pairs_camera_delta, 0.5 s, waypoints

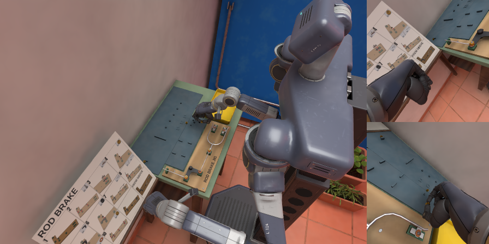R 92 1 1254, -3 64 76, -93 -29 21, 0, tips 17 35 106, 19 56 108, 6 44 63, -10 41 57, -22 42 51. L -85 333 950, 1 65 76, 66 57 -49, 0, tips 21 -44 80, 18 -47 124, 6 -44 74, -10 -40 66, -22 -39 60. Base. Camera 1005, 0 -65 -76

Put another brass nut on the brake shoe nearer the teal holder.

R: position x=+65 y=+6 z=+5 rotation rx=+0.5 ry=-5.1 rz=-5.9 grip=+1 thumb thumb_x=+0 thumb_y=+4 thumb_z=-1 index index_x=+0 index_y=-4 index_z=-2 middle middle_x=+0 middle_y=+0 middle_z=+0 ring ring_x=-1 ring_y=+2 ring_z=-1 little little_x=+1 little_y=-1 little_z=+1 | L: position x=+0 y=+0 z=+0 thumb thumb_x=+1 thumb_y=+0 thumb_z=+1 index index_x=+0 index_y=-1 index_z=+0 middle middle_x=+0 middle_y=+0 middle_z=+0 ring ring_x=+0 ring_y=+0 ring_z=+0 little little_x=+0 little_y=+0 little_z=+0 | base forward=+0 left=+0 turn_left=+0.0
